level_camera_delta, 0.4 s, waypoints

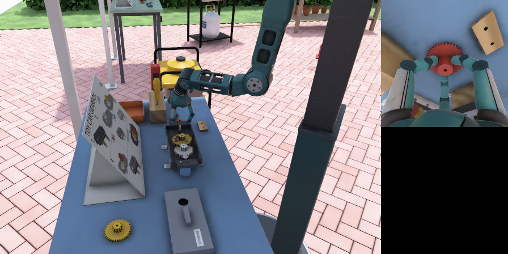R -38 696 1135, 0 100 0, 49 0 -87, 34, tips 0 -25 153, 22 13 152, -22 13 152. Base. Camera 727, 1 54 84, 100 -1 0

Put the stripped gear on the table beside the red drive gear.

R500494500500500500507t500495500i502502500m498501500 B500500500
